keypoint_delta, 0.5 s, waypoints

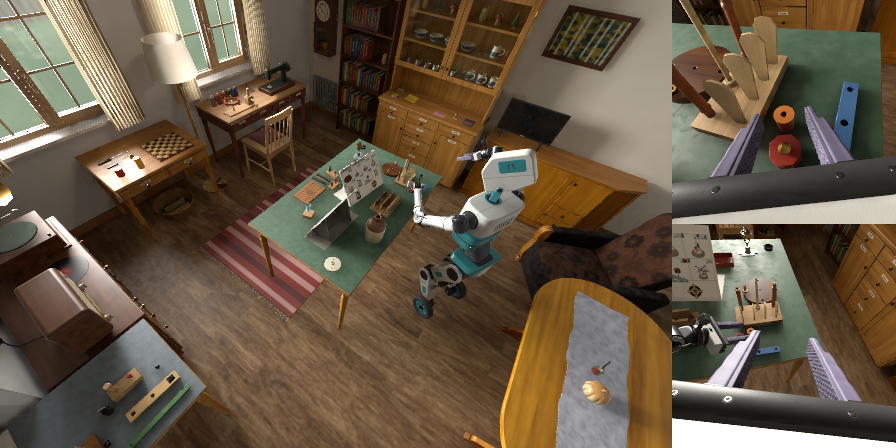R 974 1176 1663, -42 66 63, 83 0 56, 66. L 735 1535 1762, 19 59 78, 97 0 -23, 59. Base. Camera 1589, 4 76 65, 100 -6 0

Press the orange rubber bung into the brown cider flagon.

R500500500 L504517520 B500500500
